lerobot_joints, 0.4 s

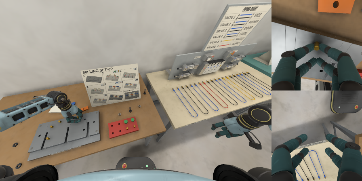R joints 109 120 -119 129 75 -86 -78, 269 -450 162, 0 0 -100, 0 100 0, 40, tips 19 -28 131, 19 28 131, -19 28 131, -19 -28 131. L joints 50 76 -77 96 -96 71 -40, 387 405 55, -12 -7 -99, 51 -86 0, 7, tips 19 11 130, 19 -12 130, -19 -6 129, -19 6 129. Torso joints 822. Base. Head 0 50. Camera 129 0 668, 65 0 -76, 0 -100 0
{"right_j1.pos": 109.3, "right_j2.pos": 120.3, "right_j3.pos": -119.2, "right_j4.pos": 129.0, "right_j5.pos": 74.9, "right_j6.pos": -86.4, "right_j7.pos": -78.4, "right_grip.pos": 35, "right_thumb_x.pos": 18.6, "right_thumb_y.pos": -28.0, "right_thumb_z.pos": 131.3, "right_index_x.pos": 18.6, "right_index_y.pos": 27.8, "right_index_z.pos": 131.3, "right_middle_x.pos": -18.6, "right_middle_y.pos": 27.8, "right_middle_z.pos": 131.3, "right_ring_x.pos": -18.6, "right_ring_y.pos": -27.8, "right_ring_z.pos": 131.3, "left_j1.pos": 50.3, "left_j2.pos": 75.8, "left_j3.pos": -77.0, "left_j4.pos": 95.7, "left_j5.pos": -96.2, "left_j6.pos": 70.6, "left_j7.pos": -40.3, "left_grip.pos": 6, "left_thumb_x.pos": 18.6, "left_thumb_y.pos": 11.3, "left_thumb_z.pos": 130.4, "left_index_x.pos": 18.6, "left_index_y.pos": -11.8, "left_index_z.pos": 130.4, "left_middle_x.pos": -18.6, "left_middle_y.pos": -6.4, "left_middle_z.pos": 128.8, "left_ring_x.pos": -18.6, "left_ring_y.pos": 5.6, "left_ring_z.pos": 129.1, "t1.pos": 821.7, "forward.pos": 0.0, "left.pos": 0.0, "turn_left.pos": 0.0, "pan.pos": -0.1, "tilt.pos": 49.7}

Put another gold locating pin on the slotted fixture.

{"right_j1.pos": 109.3, "right_j2.pos": 120.3, "right_j3.pos": -119.2, "right_j4.pos": 129.0, "right_j5.pos": 74.9, "right_j6.pos": -86.4, "right_j7.pos": -78.4, "right_grip.pos": 36, "right_thumb_x.pos": 18.6, "right_thumb_y.pos": -28.2, "right_thumb_z.pos": 131.3, "right_index_x.pos": 18.6, "right_index_y.pos": 28.2, "right_index_z.pos": 131.4, "right_middle_x.pos": -18.6, "right_middle_y.pos": 28.2, "right_middle_z.pos": 131.4, "right_ring_x.pos": -18.6, "right_ring_y.pos": -28.2, "right_ring_z.pos": 131.4, "left_j1.pos": 50.3, "left_j2.pos": 75.8, "left_j3.pos": -77.0, "left_j4.pos": 95.8, "left_j5.pos": -96.2, "left_j6.pos": 70.6, "left_j7.pos": -40.3, "left_grip.pos": 13, "left_thumb_x.pos": 18.6, "left_thumb_y.pos": 16.0, "left_thumb_z.pos": 130.7, "left_index_x.pos": 18.6, "left_index_y.pos": -16.3, "left_index_z.pos": 130.7, "left_middle_x.pos": -18.6, "left_middle_y.pos": -11.0, "left_middle_z.pos": 129.3, "left_ring_x.pos": -18.6, "left_ring_y.pos": 10.2, "left_ring_z.pos": 129.5, "t1.pos": 821.7, "forward.pos": 0.0, "left.pos": 0.0, "turn_left.pos": 0.0, "pan.pos": 0.0, "tilt.pos": 49.8}
